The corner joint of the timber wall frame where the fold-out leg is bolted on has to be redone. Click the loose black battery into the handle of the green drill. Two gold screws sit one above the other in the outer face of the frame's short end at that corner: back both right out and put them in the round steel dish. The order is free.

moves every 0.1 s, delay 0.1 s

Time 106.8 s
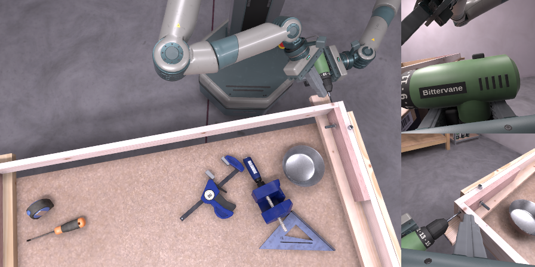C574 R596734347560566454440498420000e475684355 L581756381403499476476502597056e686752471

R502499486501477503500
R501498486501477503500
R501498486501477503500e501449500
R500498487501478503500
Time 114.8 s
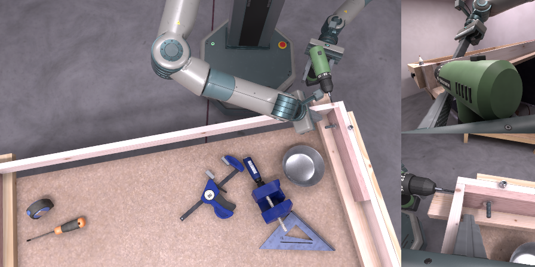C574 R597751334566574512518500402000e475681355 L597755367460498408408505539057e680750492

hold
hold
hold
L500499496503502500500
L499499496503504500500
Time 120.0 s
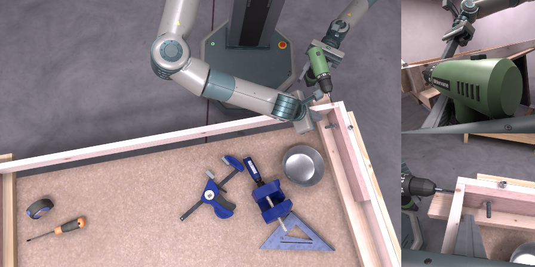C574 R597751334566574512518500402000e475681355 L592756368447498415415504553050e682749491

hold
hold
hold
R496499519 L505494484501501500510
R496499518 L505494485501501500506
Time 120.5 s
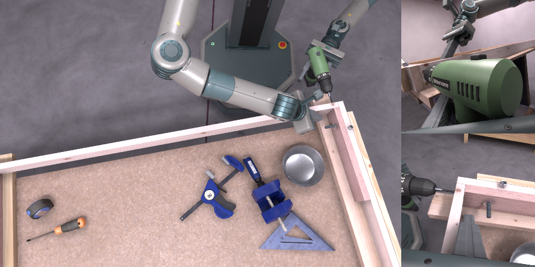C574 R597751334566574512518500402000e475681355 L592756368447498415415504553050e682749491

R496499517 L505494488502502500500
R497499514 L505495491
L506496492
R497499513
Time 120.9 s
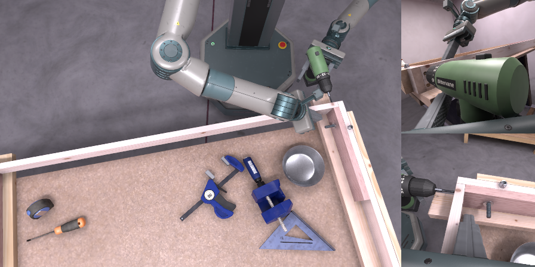C574 R597751334566574512518500402000e475681355 L593756367447498415415506553062e682749490

L504497491503501501504
hold
hold
hold
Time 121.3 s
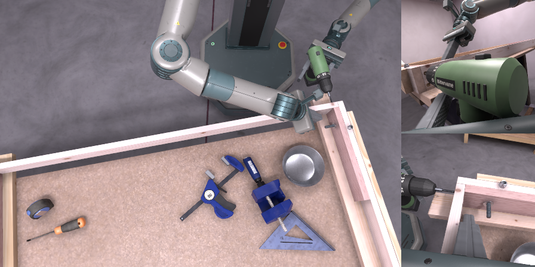C574 R597751334566574512518500402000e475681355 L593756368447498415415505553061e683748490

R497499512 L504497492
R498499511 L503496493
R498499510 L503496494
R498499508 L502496495
R498499507 L502497496
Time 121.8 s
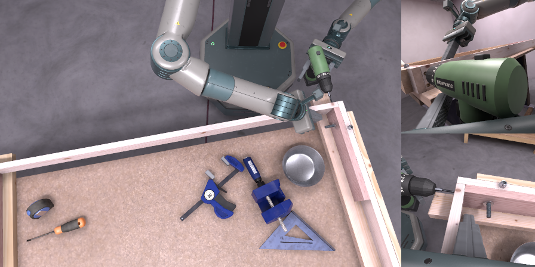C574 R597751334566574512518500402000e475681355 L593755368447499415415505553061e684748489

R498499506 L501497497
hold
hold
hold
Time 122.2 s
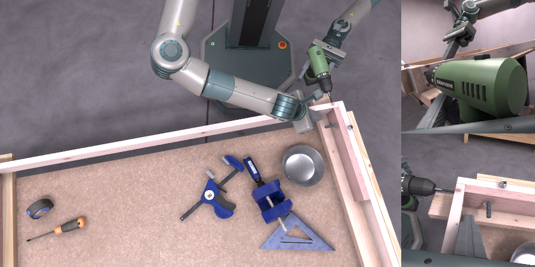C574 R597751334566574512518500402000e475681355 L593755368447499415415504553061e685748488

hold
L501498497501502500500
L500498498501503500500
L499498498501505500500
R499499506 L497498499501506499500
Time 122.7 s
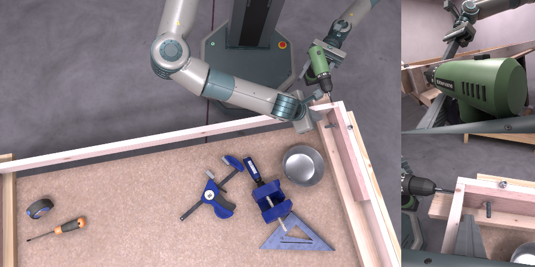C574 R597751334566574512518500402000e475682355 L593755368446498416416504554060e684748489

L496498499501507499500
L495498499501508499500
hold
hold
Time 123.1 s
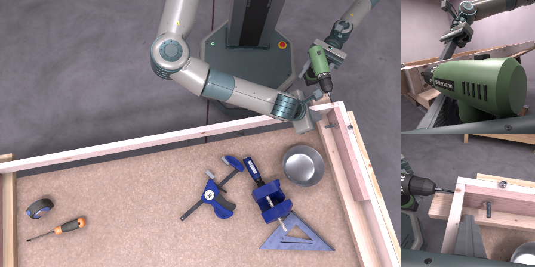C574 R597751334566574512518500402000e475682355 L592755368442498418418503558059e683748490

hold
hold
L499498498501504499490
L498498499
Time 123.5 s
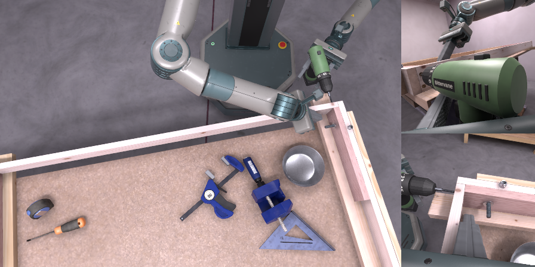C574 R597751334566574512518500402000e475682355 L591755369441498419419503558059e682749490

L497497499500503498460
L498497498500502498460
L499497497500502498490
L499497497500503498490
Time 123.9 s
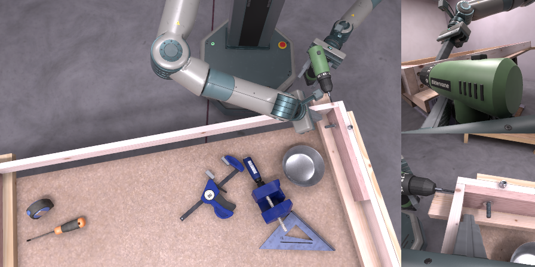C574 R597751334566574512518500402000e475682355 L590755369441499419419502559050e684748489

L499497497499503499490
hold
hold
L500497497500502498500
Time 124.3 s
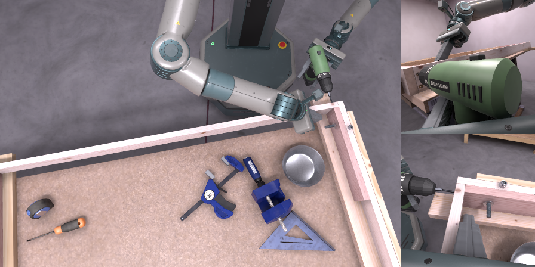C574 R597751334566574512518500402000e475682355 L590755369441498419419502559049e682749491

hold
hold
hold
hold
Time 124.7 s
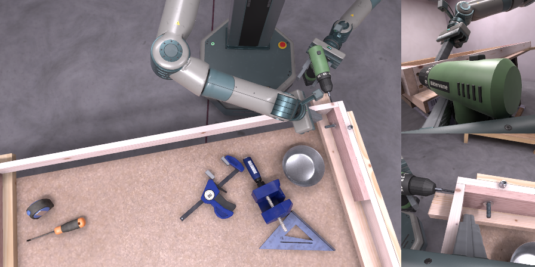C574 R597751334566574512518500402000e475681355 L590755369441499419419502559049e684748489

hold
L501497497500503498510
L502497496500503498508
L503498496
L504498498
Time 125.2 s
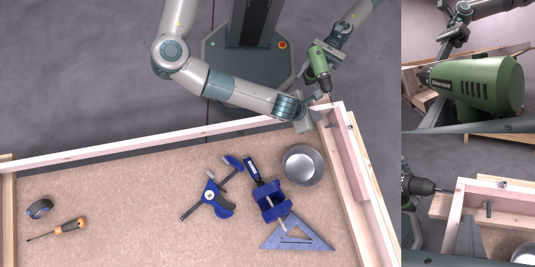C574 R597751334566574512518500402000e475681355 L590755369440499420420502560057e685748487

L504498497500501499500
L504498497
hold
hold
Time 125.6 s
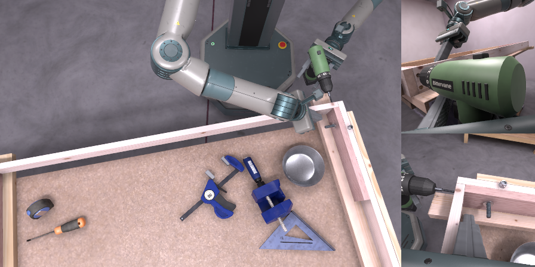C574 R597751334566574512518500402000e475681355 L590755369439499420420503561057e684748489

hold
L503498497500502499500
L502498498500503499500
L499498499500505499500e503500493
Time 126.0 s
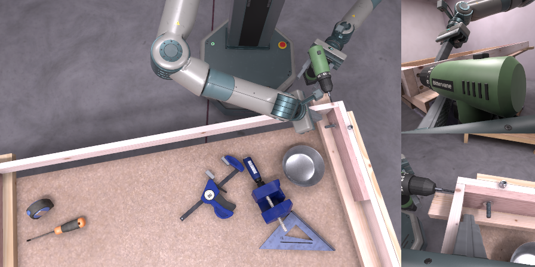C574 R597751334566574512518500402000e475681355 L591755369439499421421503561057e683748489

L498498499500507499500e498502496
L497498500500508499500e499503495
L497498500500508499500e504501491
L497498500
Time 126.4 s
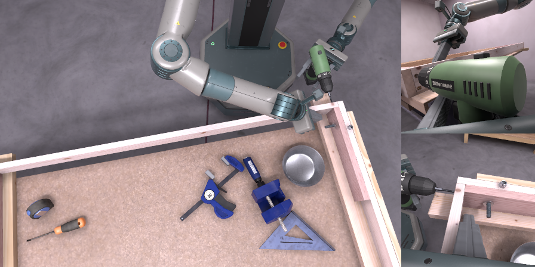C574 R597751334566574512518500402000e475681355 L590755369436498424424502564059e677751494

L498498499500505498500
hold
hold
hold
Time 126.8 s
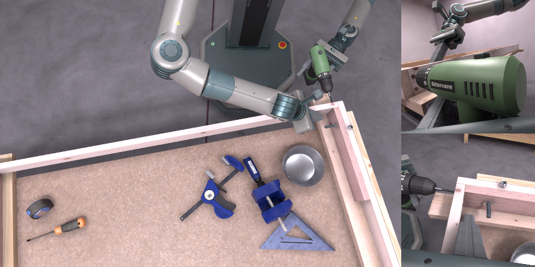C574 R597751334566574512518500402000e475681355 L590755370433498426426502567059e675752494

hold
L499498499501502498460
L498498500501502498460
L498497499500502498460
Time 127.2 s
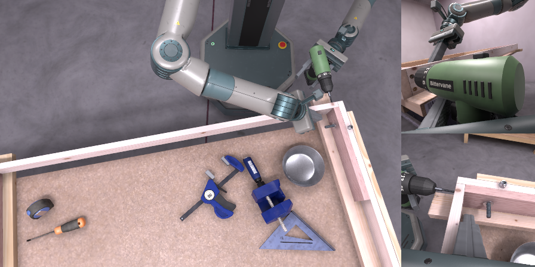C574 R597751334566574512518500402000e475681355 L589755370433499426426502567052e676752494

L498498498500503498490
L497497498500503499490
L497497498500503499490
L498497498
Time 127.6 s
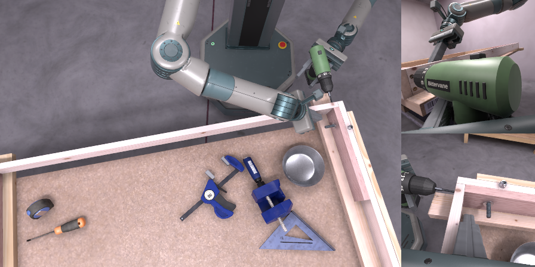C574 R597751334566574512518500402000e475681355 L589755370433499425425502566048e677751494

hold
hold
hold
hold
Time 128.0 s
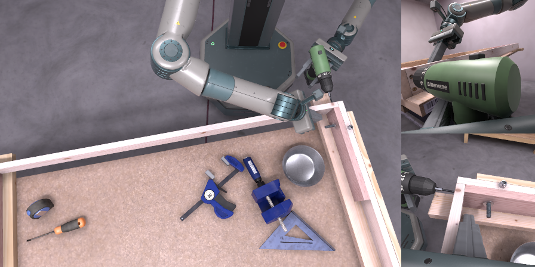C574 R597751334566574512518500402000e475681355 L589755370433499426426503567048e677751494

hold
hold
hold
hold
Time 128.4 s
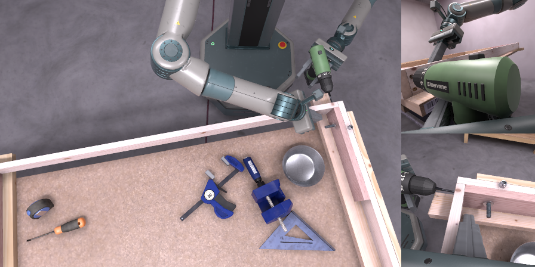C574 R597751334566574512518500402000e475681355 L589755370433499425425503567047e677751494

hold
L500497496500502499500
R498499507 L501497495500500499500
L502497493500498499500
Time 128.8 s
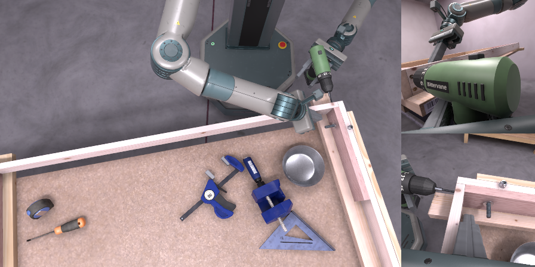C574 R597751334566574512518500402000e475681355 L589755370434499425425503566047e677751494

R498499508 L504497492501496500500e544483460
R498499509 L506497492501496500500e536486467
L507497492500496500490e518493481
L506497492e505499491
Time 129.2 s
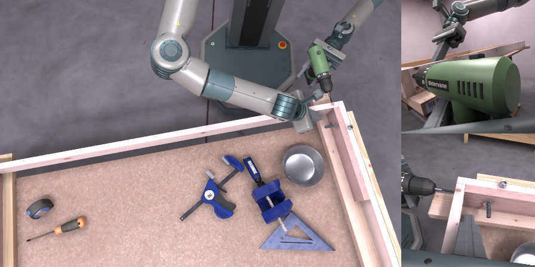C574 R597751334566574512518500402000e475681355 L589756370438500422422504562046e685748488

R498499510 Le506500489
Le509499486
Le512497484
Le513496483
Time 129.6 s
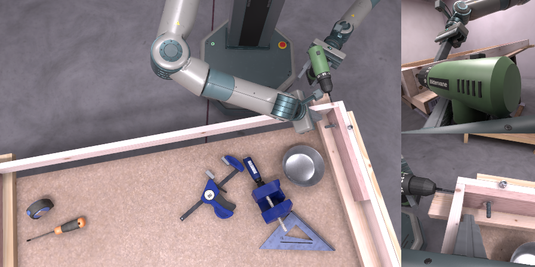C574 R597751334566574512518500402000e475681355 L590756369440499420420505560046e683748490

Le513497483
Le514497482
Le514497482
Le514496482
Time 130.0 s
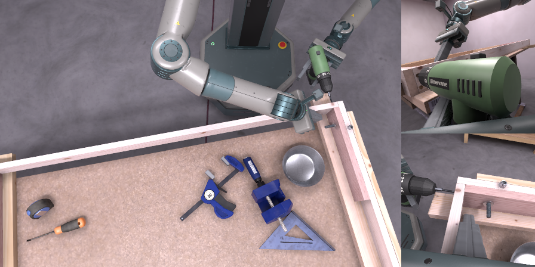C574 R597751334566574512518500402000e475681355 L590756369440499420420505560046e683748490

Le514497482
Le515496481
Le515496481
Le516496480
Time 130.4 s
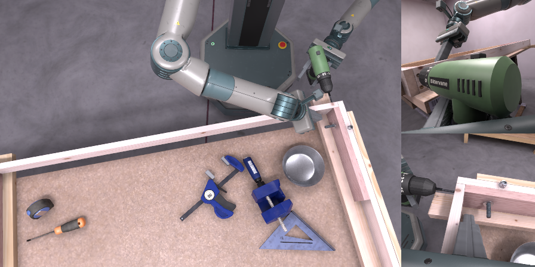C574 R597751334566574512518500402000e475681355 L590756369441499420420505559046e682749491

Le517496480
Le515497481
Le515496481
L501496494e515496481
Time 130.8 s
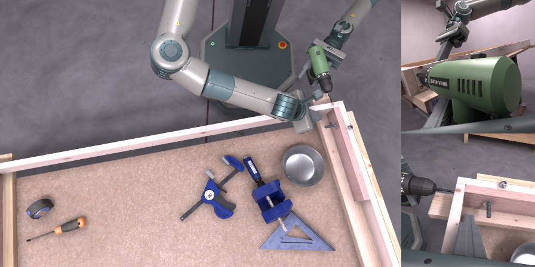C574 R597751334566574512518500402000e475681355 L590756369441499420420505559046e682749490

Le516495480
Le514496481
Le516496480
Le515496480
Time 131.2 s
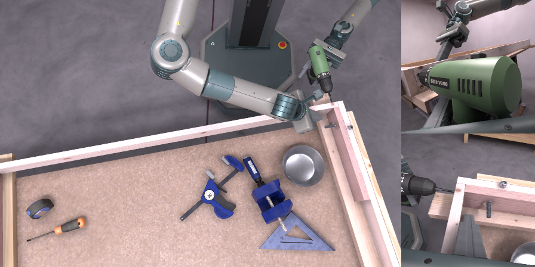C574 R597751334566574512518500402000e475681355 L591756369441499419420505559046e682748490

Le514497481
Le516496480
Le515496480
Le515496480
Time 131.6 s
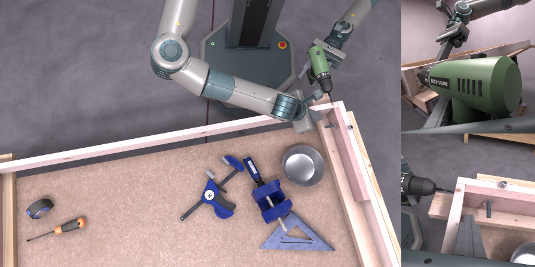C574 R597751334566574512518500402000e475681355 L591756369441499419419505559046e682748491

Le516496480
Le516496480
Le515496481
Le515496480
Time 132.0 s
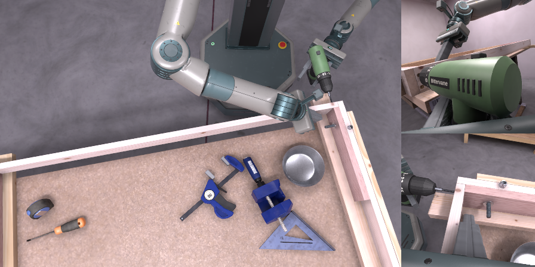C574 R597751334566574512518500402000e475681355 L591756369441499419419505559046e682748491

Le515496480
Le515497480
Le516496480
Le517496479
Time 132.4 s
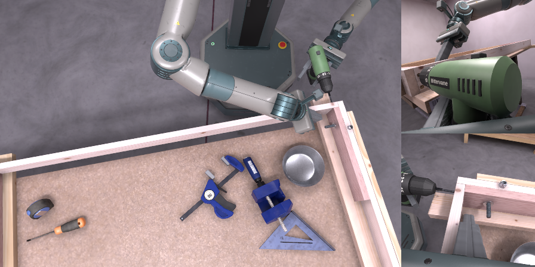C574 R597751334566574512518500402000e475681355 L591755369441499419419505559046e682749491

Le515496480
Le516496480
Le517495479
Le516496480
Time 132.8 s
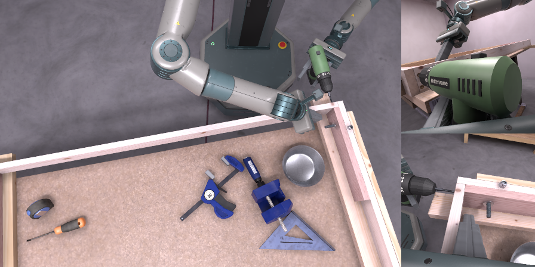C574 R597751334566574512518500402000e475681355 L591756369441499419419505559046e682749491

Le515496480
L501496494502503501510e516496480
L501496493501503501507e515496480
L502496493e516496479
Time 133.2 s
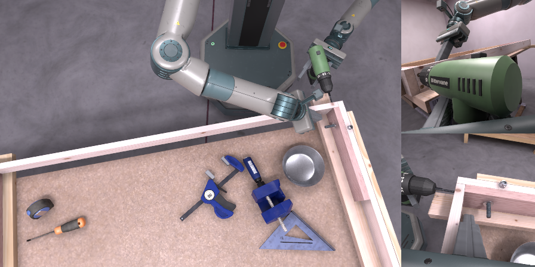C574 R597751334566574512518500402000e475681355 L591755369441499419419504559056e682749491

L502497495501502500500e515495482
R498499509 L502498495e520493478
Le522492477
L502498495501501500507
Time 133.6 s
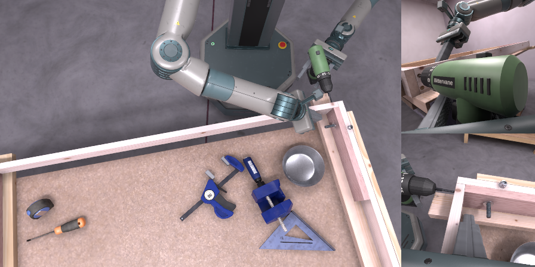C574 R597751334566574512518500402000e475681355 L591755368440498420420504560057e681749491

L502498495
hold
hold
hold
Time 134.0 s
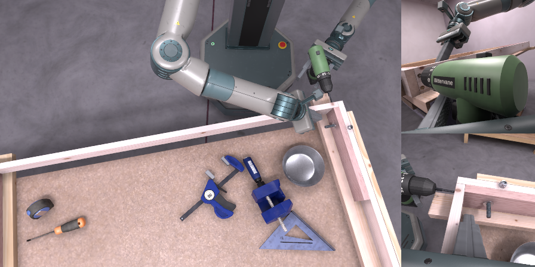C574 R597751334566574512518500402000e475681355 L591755368440498420420504560057e678750493

hold
L501498496502503499510
L499498497502505499500
R498499508 L497498499502507499500
R499499507 L496499504502508500500
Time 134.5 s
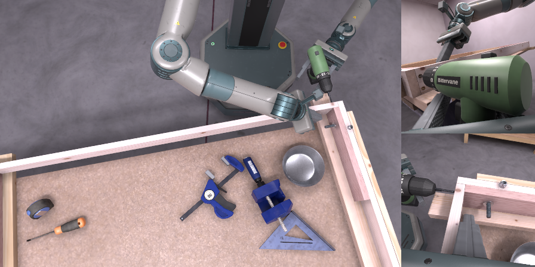C574 R597751334566574512518500402000e475681355 L591755368439498421421504561069e680750491

R499499506 L495499505502509500500
L495498505501509499488e516495485
R499499505 L495499504
L497498503501504499500
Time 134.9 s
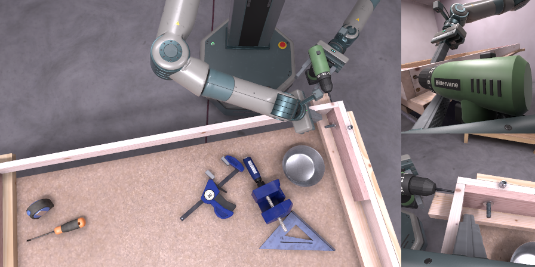C574 R597751334566574512518500402000e475681355 L590755369432498426426503567067e680750491

L498497500
hold
hold
hold
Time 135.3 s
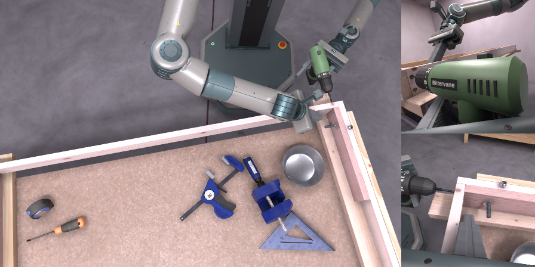C574 R597751334566574512518500402000e475681355 L589755370431498428428502569060e679751492

L499498499501502498507
hold
hold
hold
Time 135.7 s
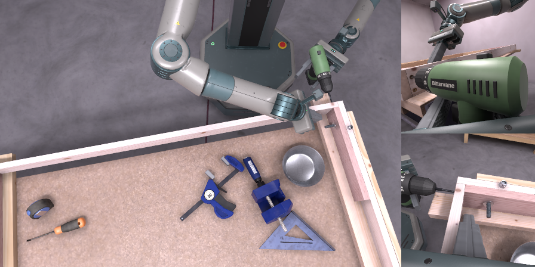C574 R597751334566574512518500402000e475681355 L589755370431498427427502569060e680750491

L499498500500502498490
hold
L499497499500502498460
L499497498500502498490
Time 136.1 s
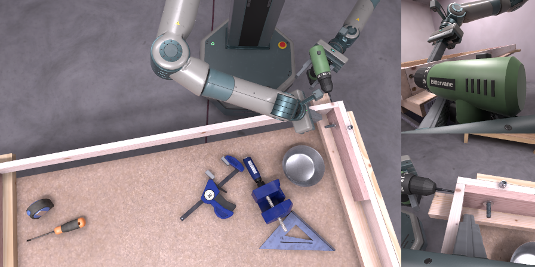C574 R597751334566574512518500402000e475681355 L589756370431498427427502569056e679750492

L499497498500502498490
L499497497500502498490
L499497498500502498490
L498497498500503498490
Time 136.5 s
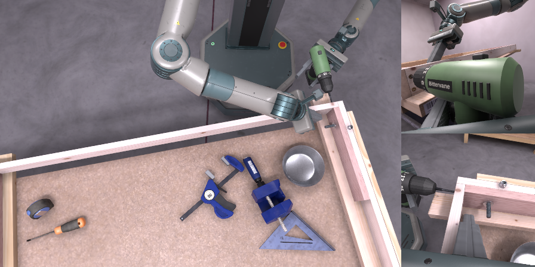C574 R597751334566574512518500402000e475681355 L589755370431498427427502569051e679750492

R499499506
L499497497500501499500
R499499508 L500496495500499499500
R498499509 L502496493501496499500
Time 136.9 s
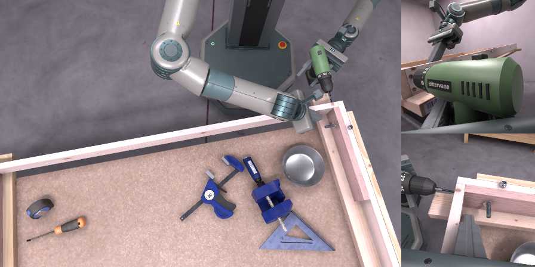C574 R597751334566574512518500402000e475681355 L589756370432498427427503568050e680750492

R498499511 L505496491501495499500
R498499513 L507496489500495499500
R497499514 L507496487500496500500
R497499516 L505495486501498501500
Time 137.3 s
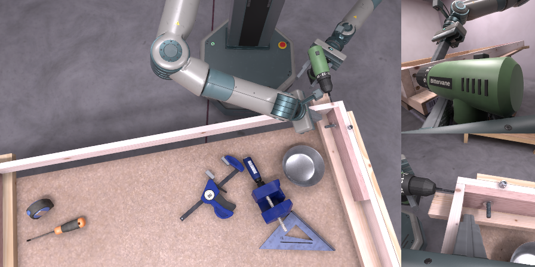C574 R597751334566574512518500402000e475681355 L589756369437500423423504563049e684748489

R497499518 L505494484501499501500
R497499519 L505493483501499502500
R496499521e496492500 L505492482501499502500
L505492482501500503500
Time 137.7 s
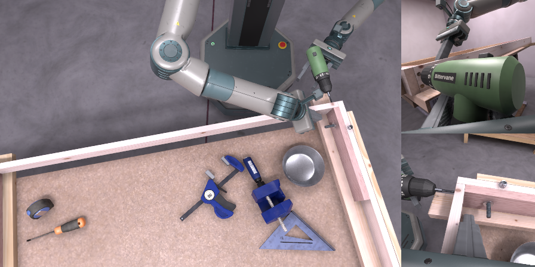C574 R597751334566574512518500402000e474681355 L591756369442501419419506558051e687747486

hold
L504491482
hold
R499498502500500500510 L499499501500500500500
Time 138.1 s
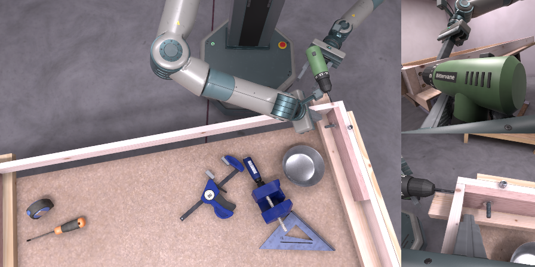C574 R597751334566574512518500402000e475680355 L591756369443500418418506557052e686747487

R499498502500500500505
hold
L498498499500502500490
R498499502 L500498499500502499490
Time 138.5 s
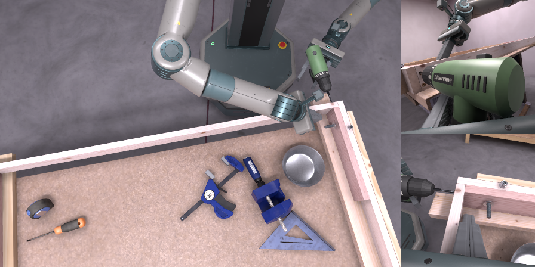C574 R597751334566574513519501402000e475681355 L591756369444500417417506556050e683748489

R498499502 L500499499501502499490
R499499502 L501498500501501499500
hold
L501498499
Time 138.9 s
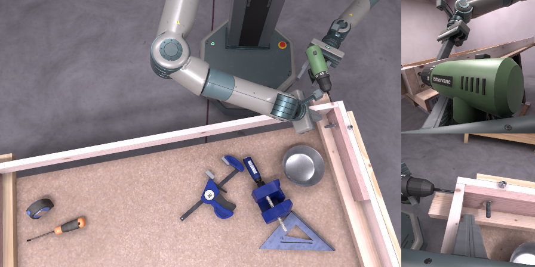C574 R597750334566574512518500402000e475681355 L590756370443499418418506556049e684748489

hold
hold
hold
hold
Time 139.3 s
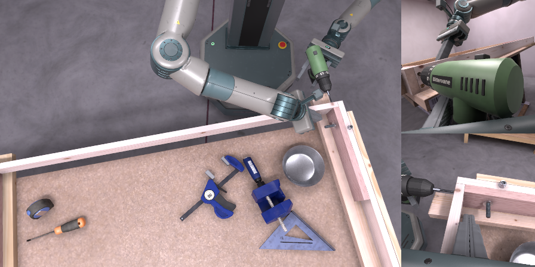C574 R597750334566574512518500402000e475681355 L590756370443500418418506557048e684748489

hold
hold
hold
hold
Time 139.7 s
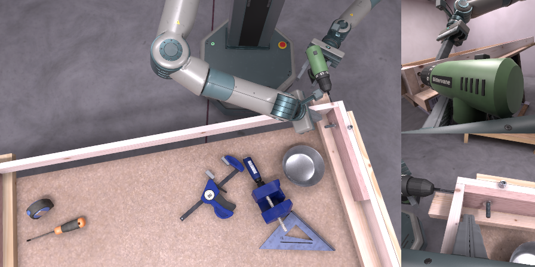C574 R597750334566574512518500402000e475681355 L590756370443500418418506557048e685748488

hold
hold
hold
hold
